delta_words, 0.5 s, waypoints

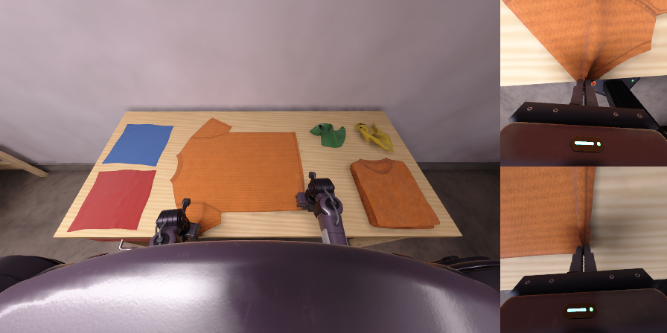R 246 737 242, 1 100 0, 100 -1 0, 3. L -245 737 125, -1 100 -3, 99 1 -17, 4. Base. Head 0 58. Camera 1567, 0 85 53, 100 0 0

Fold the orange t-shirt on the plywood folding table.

R up 4 near 47 tipright 1 close 3 L right 2 up 3 near 46 tipnear 4 tipleft 1 open 1 B500500500
